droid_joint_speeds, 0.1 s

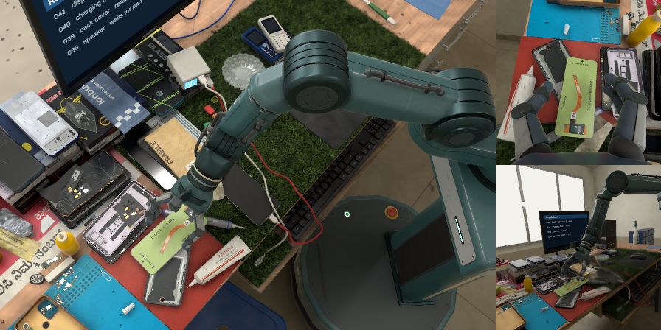R joints 15 -9 68 92 -72 -34 109, 647 37 69, 49 48 -72, 77 -62 11, 71, tips 0 -43 122, 10 42 123, -10 42 123. Torso joints 728. Camera 601 328 955, -12 -43 -89, -99 7 10

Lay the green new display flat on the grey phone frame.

[-0.06, 0.03, -0.04, 0.13, 0.34, 0.11, -0.11, 0.33, 0.000, 0.000, 0.000, 0.000, 0.000, 0.000, 0.000, 0.000, 0.000, 0.000]
